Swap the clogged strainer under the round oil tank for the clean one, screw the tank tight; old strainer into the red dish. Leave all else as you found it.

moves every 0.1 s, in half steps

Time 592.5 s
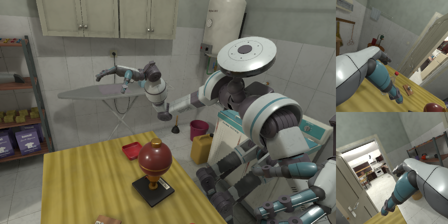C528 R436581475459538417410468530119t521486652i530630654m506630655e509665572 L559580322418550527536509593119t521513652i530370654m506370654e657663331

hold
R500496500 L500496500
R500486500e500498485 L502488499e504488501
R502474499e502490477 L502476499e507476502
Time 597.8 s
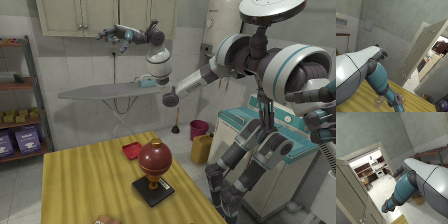C528 R437533473460539417410468529074t522492653i521617656m508554593e516624553 L558531323420554527540515590119t522539635i530346636m506345637e660612330

R524536481505494490500t500510500i500493499 L474512526458530493500t500488508i500512509m500511509
R526542476505494490500t500511500i500492500 L470516532452536491500i500506504m500506504
R528546475505494488500t500511500i500490500 L463518538445542491500i500505504m500506504
R528546475505494488500t500510500i500489500 L458520543441550490500t500498501i500504503m500504503
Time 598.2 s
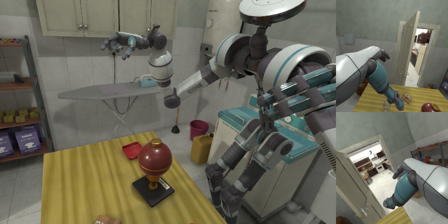C528 R443542469466545417406475524053t522507653i522606655m508554593e518627552 L552535330431569524563541566119t522525645i530357646m506357647e661611330

R530548473505494488500t500511500i500489500 L453522547441558490500t500498501
R530550473505492488500t500510500i500489500 L450524550444562487500t499500500i500505502m500503501
R530548473505492488500t500510500i501489500 L449524552447564488500t500505496i500501500m500501500
R530548473505492488500t500509500i501489500 L449524552451566487500t500500499
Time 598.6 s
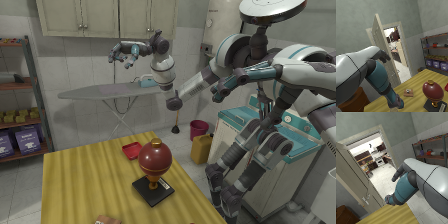C528 R449552463474550417404482519034t522519653i522592655m508554593e522631552 L543541340447583518585551513119t521525646i530363649m506361649e660601323

R531550472505494488500t500510500i501489500 L447526555454570486500t500494502i500503502m500502501
R530548475507494488500t500510500i501495500 L445526555459572487500t500483506i500511504m500506501
R525542478505494490500t500510500i501496500 L453522547468562489500t500476507i499516505m500509502
R518530482504494493500t501504499i501493499m500500499 L464516535479546492500t500505498i500495498m500497499
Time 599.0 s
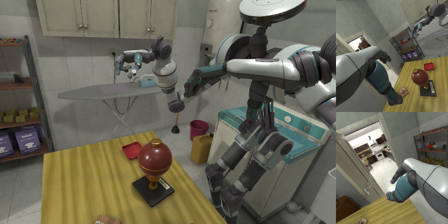C528 R455562458481555419402488515019t521529654i523583655m508554593e526634551 L534546350462592513584540463119t521515649i530369651m506365650e657578312

R515524487502496493500t500500499i499500500m500500499 L475512528483538492500t500512497i500491498m500497501
R514520490502496493500t499501500i499500500m500499500 L476512526486536494500t500514496i500489496m500495499
R514520490503496495500t500507499i501494499m500500499 L479510523488532493500t500505498i500496498m500498499e511354482
R510516491t501520495i503481494m500500496 L485508519493524496500e527334494
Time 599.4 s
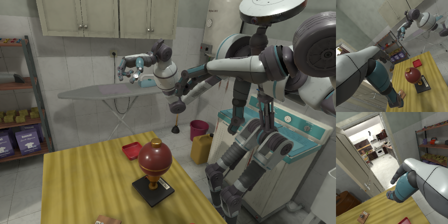C528 R459567455486557419401493512013t521534653i523579654m509554593e527635551 L528549356472595510570528434119t521522647i530362649m506362650e657553307

R507510494501498498500t500500501i500502500m500500501 L490506509495516497500e536332508
R507508496t500495502m500500502 L492506507497512497500m500499500e521352515
R507508496501500498500 L490504507497512497500e503380516
R505510494501500498500i499504501 L486504508495514497500e487410512
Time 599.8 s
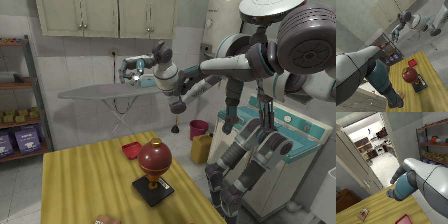C528 R460569454488558419401494511011t522536653i523580654m509554593e528636550 L526550358475596509563523426119t521523646i530361648m506360649e661522309

R502510493501498498500 L486506510495514497500e479438508
R505508494501498498500 L488506510495514497500e476456505
R507508496501498498500 L490506509496514499500e474460505
R507508496 L492504509495516497500e474460505
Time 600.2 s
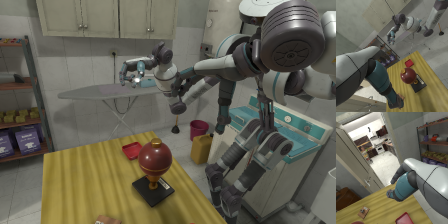C528 R461572453490559420401496510013t522535654i523581655m509554593e528636550 L523552360478597508555519419119t521523646i530361648m506360649e657510311

R507508494499498498500 L491504511495516497500
R508516491501498496500 L484508517494522495500
R511522488502498493500 L477512521492532494500
R515526485502496493500 L472516527490542493500
